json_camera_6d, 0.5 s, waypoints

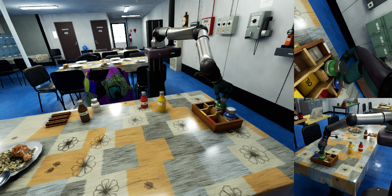R 447 8 781, 20 96 18, 86 -26 44, 35, tips 15 21 124, 24 71 125, 6 70 125, -10 43 56, -22 42 51. Base. Camera 1256, -6 -89 -44
{"arm": {"position": [0.447, 0.008, 0.781], "rotation": [-0.473, -0.068, 0.878, 0.858, -0.263, 0.442], "gripper": 0.035, "thumb": [0.015, 0.021, 0.124], "index": [0.024, 0.071, 0.125], "middle": [0.006, 0.070, 0.125], "ring": [-0.010, 0.043, 0.056], "little": [-0.022, 0.042, 0.051]}, "base": [0.000, 0.000, 0.000]}

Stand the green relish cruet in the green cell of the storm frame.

{"arm": {"position": [0.448, 0.026, 0.790], "rotation": [-0.472, -0.066, 0.879, 0.858, -0.262, 0.441], "gripper": 0.020, "thumb": [0.017, 0.048, 0.116], "index": [0.022, 0.056, 0.121], "middle": [0.006, 0.057, 0.120], "ring": [-0.010, 0.044, 0.056], "little": [-0.022, 0.042, 0.051]}, "base": [0.000, 0.000, 0.000]}
